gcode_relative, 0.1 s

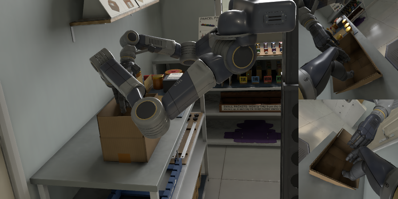R 516 -60 204, 0 -1 -100, -1 100 -1, 36, tips 15 21 124, 21 72 126, 4 73 126, -13 73 122, -27 76 109. L 491 68 203, 0 0 -100, -1 100 0, 36, tips 15 -21 124, 21 -72 125, 4 -73 125, -12 -73 121, -27 -75 109. Base. Camera 16 1247 668, 29 -90 -33, -96 -27 -11

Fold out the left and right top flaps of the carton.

T1 G91 G1 X0.5 Y-3.2 Z-12.7
T2 G91 G1 X0.0 Y3.7 Z-13.1 A0.0 B0.0 C0.0 S36.8
